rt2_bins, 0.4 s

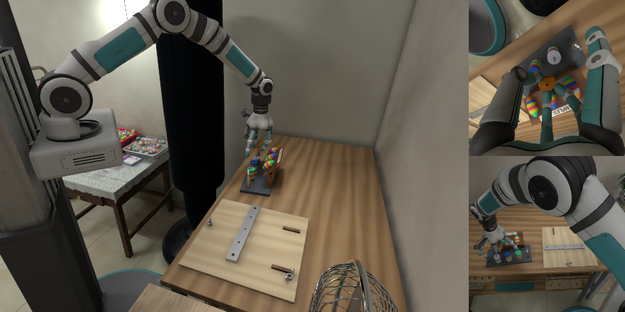R 690 49 137, 0 -1 -100, 77 -64 0, 25, tips 0 -20 146, 91 -30 145, 12 17 146, -12 17 146, -91 -30 144. Camera 169 -811 612, 38 80 -46, 90 -43 1

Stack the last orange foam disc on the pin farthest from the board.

0 134 148 123 128 128 126 218 128 127 128 134 126 125 128 128 128 126 129 129 124 126 126
